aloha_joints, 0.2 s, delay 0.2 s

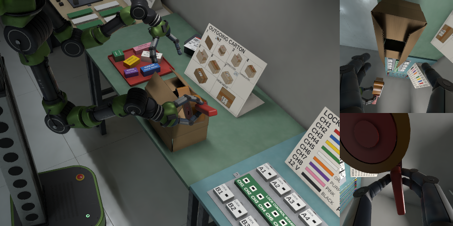R joints 34 3 122 13 -71 -48, 609 -443 422, 100 5 -1, -1 47 88, 15, tips 0 -16 144, 12 16 145, -12 16 146. L joints -17 20 107 2 -79 -134, 617 -19 348, 10 -55 -83, 96 27 -5, 111, tips 0 65 145, 12 -64 147, -12 -64 147. Torso joints 739. Base. Camera 156 -1530 1513, 22 69 -69, 96 -29 1
[-0.294, 0.351, 1.871, 0.039, -1.382, -2.333, 0.88, 0.000, 0.065, 0.145, 0.012, -0.064, 0.147, -0.012, -0.064, 0.147, 0.586, 0.049, 2.122, 0.224, -1.236, -0.841, 0.12, 0.000, -0.016, 0.144, 0.012, 0.016, 0.145, -0.012, 0.016, 0.146, 0.739, 0.000, 0.000, 0.000]

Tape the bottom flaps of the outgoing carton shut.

[-0.295, 0.349, 1.876, 0.038, -1.384, -2.332, 0.88, 0.000, 0.065, 0.146, 0.012, -0.064, 0.147, -0.012, -0.064, 0.147, 0.589, 0.048, 2.127, 0.230, -1.241, -0.839, 0.00, 0.000, 0.012, 0.129, 0.012, -0.007, 0.134, -0.012, -0.009, 0.133, 0.739, 0.000, 0.000, 0.000]
